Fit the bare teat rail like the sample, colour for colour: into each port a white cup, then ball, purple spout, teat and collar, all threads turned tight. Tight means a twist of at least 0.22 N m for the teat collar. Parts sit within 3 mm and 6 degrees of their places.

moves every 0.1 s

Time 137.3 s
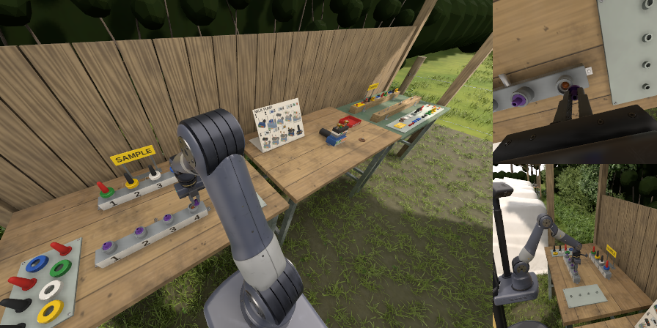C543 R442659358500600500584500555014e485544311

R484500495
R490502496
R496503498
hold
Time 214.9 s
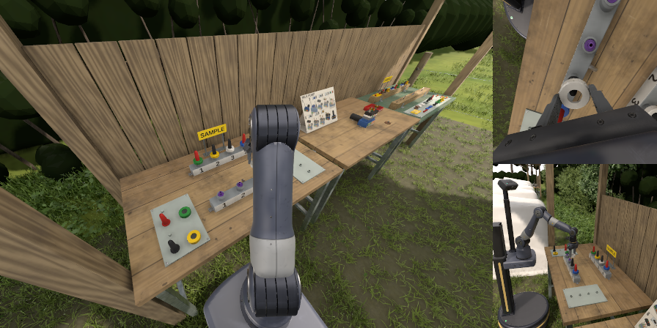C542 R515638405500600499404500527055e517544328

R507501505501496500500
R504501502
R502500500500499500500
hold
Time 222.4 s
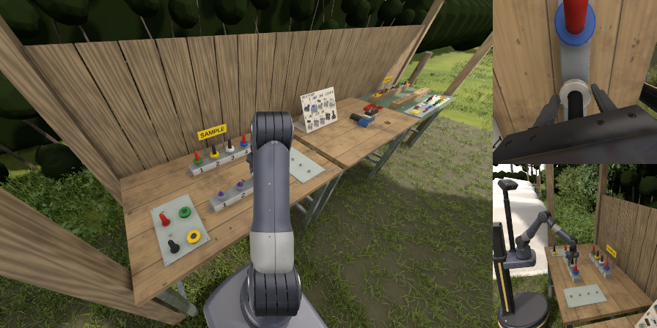C542 R517661406500600500583500444063e518552338

R500499499500449501500
R501499500500449500500
R501499500500448500500
R500500499500448500500
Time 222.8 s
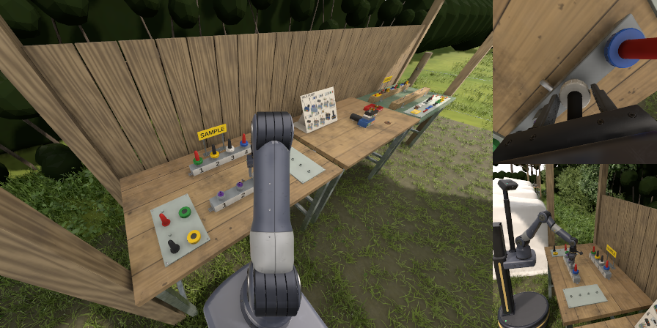C542 R517661406500600500598500519063e518552338

R500499499500448500500
R500499499500449500500
R500499499500449500500
R500499499500448500500
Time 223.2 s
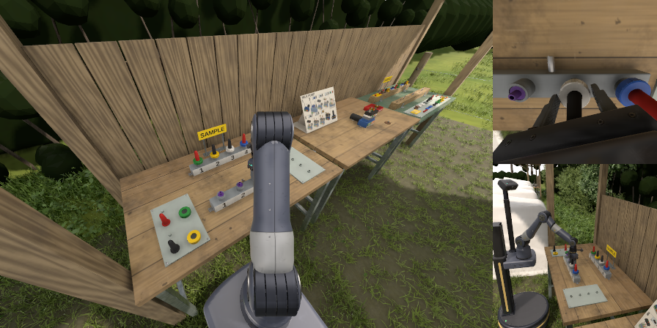C542 R517661406500600500557500582063e518552338

R500499499500449500500
R500500499500448500500
R500500499500449500500
R500499500500453500500
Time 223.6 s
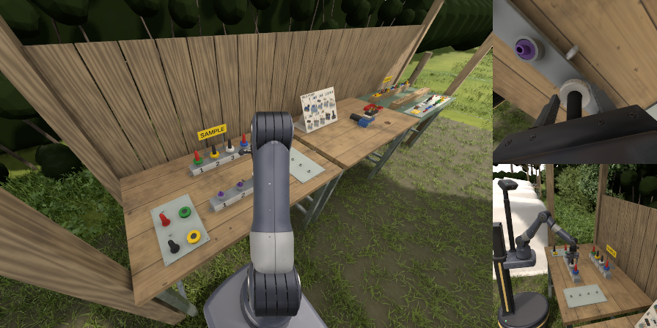C542 R517661406500600500483500598063e518552338

R500499500500470500500
hold
hold
hold
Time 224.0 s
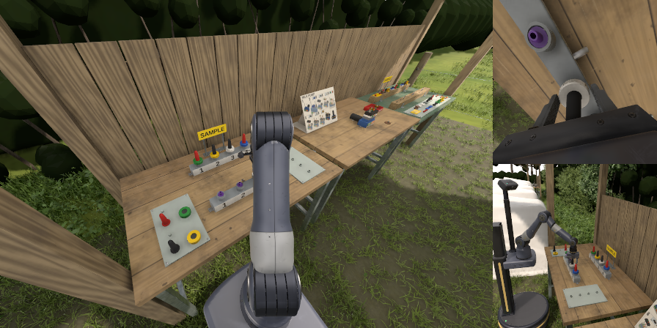C542 R517661406500600500465500594063e518552338

R501499499500507500483
R501499499500516500500
R500499499500531500500
R500499500501544500500
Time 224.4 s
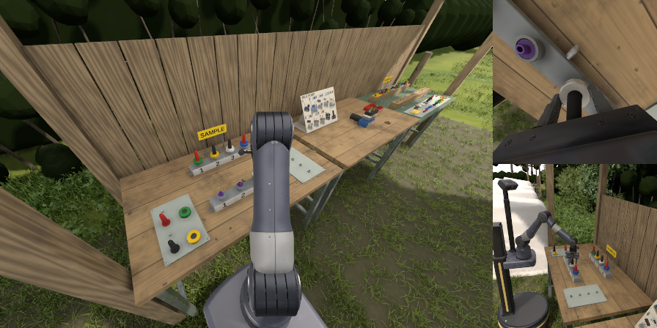C542 R517661406500600499500501600055e518552338

R500499500501550500500
R500499500501552500500
R500499500501552500500
R500499500501552500500
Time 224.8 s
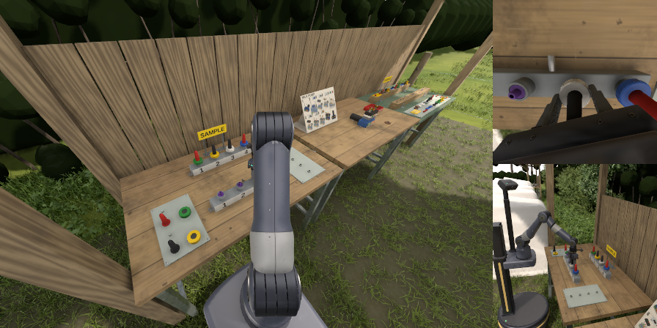C542 R517661406500600499570501571055e518552338

R500500500501552499500
R500500500501552499500
R500500500501552499500
R500500500500551499500
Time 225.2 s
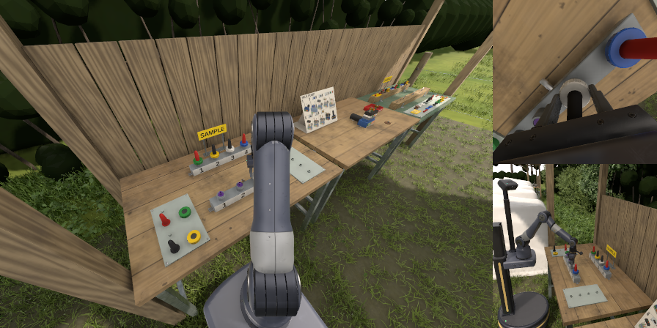C542 R509659406499600500600501502055e511550338

R500500500500551499500
R500500500500553499500
R500500500500552499500
R500500500500551499500
